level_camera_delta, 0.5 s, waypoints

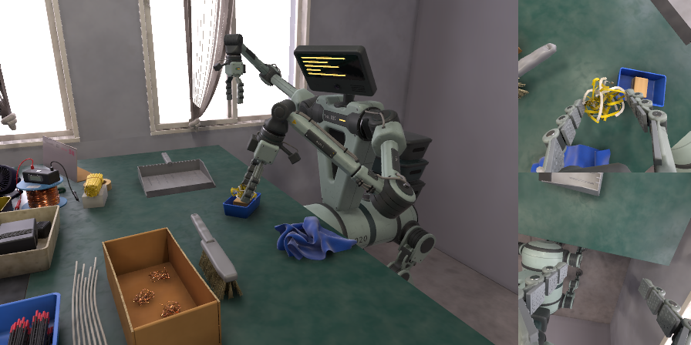R -102 223 1577, 0 100 0, -41 0 91, 116. L -33 374 954, -39 91 14, -1 -16 99, 73. Camera 1244, 0 32 95, 100 0 0

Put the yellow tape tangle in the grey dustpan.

R500500500500500500500 L399502656489512497490
